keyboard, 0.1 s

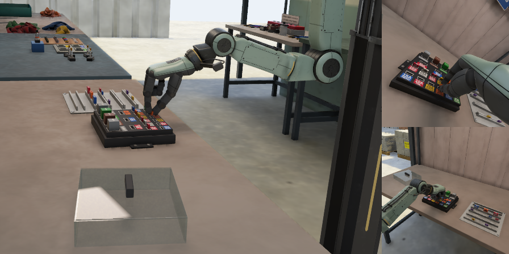R -85 356 1317, -28 96 -7, -94 -29 -20, 0, tips 20 48 149, 23 67 150, 8 54 76, -14 52 68. Base. Camera 1269, 2 29 96, 100 -6 0

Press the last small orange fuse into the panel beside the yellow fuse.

> f1
